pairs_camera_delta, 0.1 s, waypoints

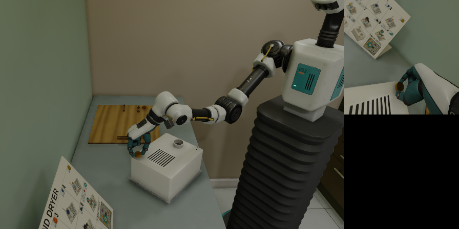R -129 146 1011, -8 88 48, -95 8 -30, 12, tips 13 29 124, 15 67 125, 7 45 63, -10 43 56, -22 42 51. Base. Camera 761, 8 -87 -48

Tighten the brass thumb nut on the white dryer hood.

position x=+0 y=-20 z=+5 rotation rx=+0.0 ry=+0.9 rz=+0.5 grip=+10 thumb thumb_x=+2 thumb_y=-10 thumb_z=+0 index index_x=+0 index_y=+8 index_z=+0 middle middle_x=+0 middle_y=-1 middle_z=+5 ring ring_x=+0 ring_y=-2 ring_z=+3 little little_x=+0 little_y=-1 little_z=+3 | base forward=+0 left=+0 turn_left=+0.0
